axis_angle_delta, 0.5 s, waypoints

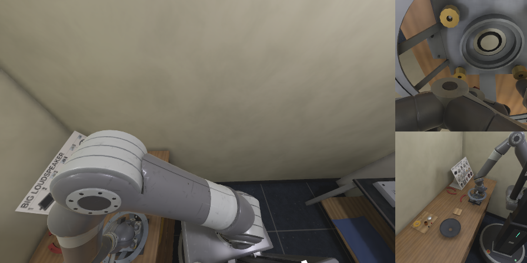R 158 415 81, 35 -17 -92, 33 94 -5, 32, tips 0 30 124, 30 -53 61, 0 85 178, -30 -55 58. Base. Camera 18 141 864, 64 -13 -76, -20 -98 0

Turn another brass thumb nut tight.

position: -2.8 2.1 -0.8; rotation: -0.52 -0.12 -0.85 0.6; gripper: 2.0; thumb: 0.0 0.0 0.1; index: 0.0 0.1 0.0; middle: 0.0 -1.1 0.3; ring: 0.0 0.1 0.0
